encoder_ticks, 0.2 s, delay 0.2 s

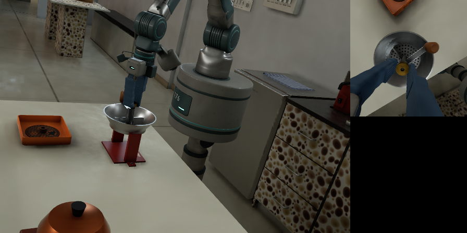R joints -28 37 103 -1 39 -95, 517 257 180, 1 -1 -100, -83 -56 0, 28. Torso joints 266. Camera 1035 1236 580, -54 -77 -35, -84 49 22
1730,2468,3223,2040,2497,962,28,266

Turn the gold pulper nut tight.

1718,2473,3212,2047,2506,1591,0,266
